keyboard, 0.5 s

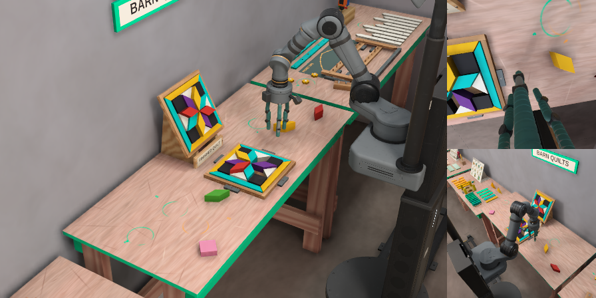R 214 1289 2086, 0 100 -1, -4 1 100, 57. Base. Camera 1377, 0 55 83, 100 0 0

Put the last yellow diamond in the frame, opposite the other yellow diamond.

> d34 f4 w100 q6
